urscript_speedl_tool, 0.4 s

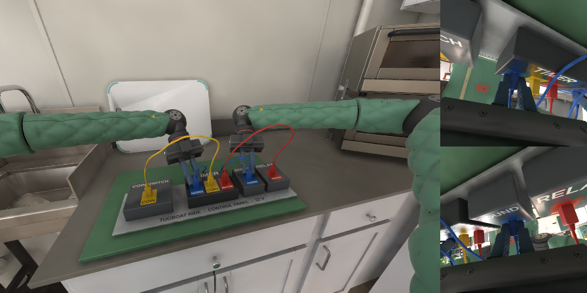R 92 309 460, 1 63 -78, 100 0 2, 15. L -77 309 412, 39 63 -67, 86 0 50, 15. Camera 389, 0 44 90, 100 0 0

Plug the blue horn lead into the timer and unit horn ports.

speedl(in_tool([-0.009, -0.001, -0.014, 0.00, 0.01, 0.01]), a=5) # right
rq_move(196) # right
speedl(in_tool([-0.007, 0.000, -0.014, 0.00, -0.02, 0.01]), a=5) # left
rq_move(193) # left
